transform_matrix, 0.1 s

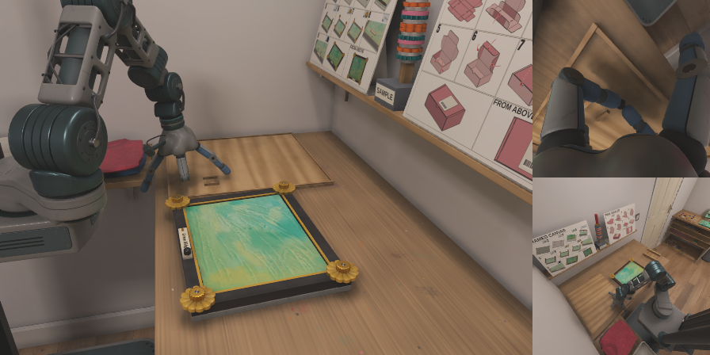R 375 198 11, 14 0 -99, 0 100 0, 10, tips 0 -14 127, 113 0 147, 0 15 127, -111 0 149. Base. Camera 341 -844 520, 21 87 -44, 97 -23 1
matrix: -0.991 0.003 0.137 0.375 0.003 1.000 0.003 0.198 -0.137 0.003 -0.991 0.011; gripper: 0.010; thumb: 0.000 -0.014 0.127; index: 0.113 0.000 0.147; middle: 0.000 0.015 0.127; ring: -0.111 0.000 0.149
base: 0.000 0.000 0.000

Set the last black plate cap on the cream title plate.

matrix: -0.991 0.003 0.136 0.375 0.004 1.000 0.002 0.199 -0.136 0.002 -0.991 0.021; gripper: 0.008; thumb: 0.000 -0.013 0.126; index: 0.112 0.000 0.148; middle: 0.000 0.013 0.126
